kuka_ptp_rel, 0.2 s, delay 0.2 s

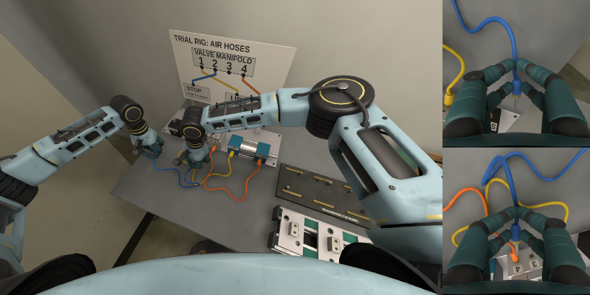R joints 94 3 -109 88 93 -65 31, 425 87 84, 5 12 -99, 60 79 13, 0, tips 19 -5 131, 19 6 132, -19 11 129, -19 -13 130. L joints 58 53 -65 99 72 -92 -46, 481 264 73, -1 0 -100, -6 100 0, 0, tips 20 7 132, 19 -10 132, -19 -10 130, -19 13 131. Torso joints 755. Base. Head -2 54. Camera 127 0 585, 58 -2 -81, -3 -100 0

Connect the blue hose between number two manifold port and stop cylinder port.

R: PTP_REL {A1 -2.37, A2 -2.09, A3 -0.38, A4 -5.81, A5 -0.03, A6 0.44, A7 -4.37}
L: PTP_REL {A1 1.27, A2 -3.63, A3 -1.32, A4 -5.07, A5 -0.48, A6 0.56, A7 -6.89}
